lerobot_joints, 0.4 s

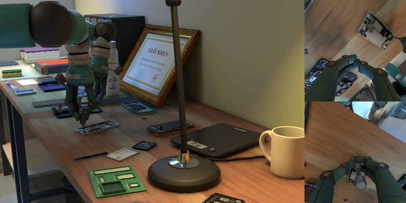R joints 106 58 -79 104 90 -82 -51, 502 -126 63, 0 0 -100, -50 87 0, 4, tips 0 -11 145, 12 9 146, -12 11 145. L joints 108 27 -70 47 -81 95 -95, 581 20 56, -28 -12 -95, -70 -65 29, 0, tips 0 4 144, 12 -4 147, -12 -5 146. Torso joints 383. Base. Camera 172 -1256 391, 43 87 -25, 90 -45 -2
{"right_j1.pos": 106.3, "right_j2.pos": 57.8, "right_j3.pos": -78.7, "right_j4.pos": 103.6, "right_j5.pos": 89.6, "right_j6.pos": -82.4, "right_j7.pos": -50.5, "right_grip.pos": 3, "right_thumb_x.pos": 0.0, "right_thumb_y.pos": -10.5, "right_thumb_z.pos": 144.8, "right_index_x.pos": 11.5, "right_index_y.pos": 8.8, "right_index_z.pos": 146.1, "right_middle_x.pos": -11.5, "right_middle_y.pos": 11.4, "right_middle_z.pos": 145.5, "left_j1.pos": 107.7, "left_j2.pos": 26.7, "left_j3.pos": -70.0, "left_j4.pos": 46.6, "left_j5.pos": -80.6, "left_j6.pos": 94.8, "left_j7.pos": -94.9, "left_grip.pos": 0, "left_thumb_x.pos": 0.0, "left_thumb_y.pos": 4.2, "left_thumb_z.pos": 144.2, "left_index_x.pos": 11.5, "left_index_y.pos": -3.7, "left_index_z.pos": 146.6, "left_middle_x.pos": -11.5, "left_middle_y.pos": -4.9, "left_middle_z.pos": 145.8, "t1.pos": 382.6, "forward.pos": 0.0, "left.pos": 0.0, "turn_left.pos": 0.0}

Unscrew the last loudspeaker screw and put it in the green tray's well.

{"right_j1.pos": 106.4, "right_j2.pos": 57.9, "right_j3.pos": -78.5, "right_j4.pos": 103.6, "right_j5.pos": 89.8, "right_j6.pos": -82.7, "right_j7.pos": -50.7, "right_grip.pos": 0, "right_thumb_x.pos": 0.0, "right_thumb_y.pos": 10.1, "right_thumb_z.pos": 133.9, "right_index_x.pos": 11.5, "right_index_y.pos": -4.1, "right_index_z.pos": 140.2, "right_middle_x.pos": -11.5, "right_middle_y.pos": -7.7, "right_middle_z.pos": 136.5, "left_j1.pos": 107.7, "left_j2.pos": 26.8, "left_j3.pos": -70.0, "left_j4.pos": 46.6, "left_j5.pos": -80.6, "left_j6.pos": 94.9, "left_j7.pos": -94.8, "left_grip.pos": 0, "left_thumb_x.pos": 0.0, "left_thumb_y.pos": 2.5, "left_thumb_z.pos": 144.4, "left_index_x.pos": 11.5, "left_index_y.pos": -2.7, "left_index_z.pos": 146.1, "left_middle_x.pos": -11.5, "left_middle_y.pos": -4.1, "left_middle_z.pos": 145.5, "t1.pos": 382.6, "forward.pos": 0.2, "left.pos": 0.0, "turn_left.pos": 0.0}
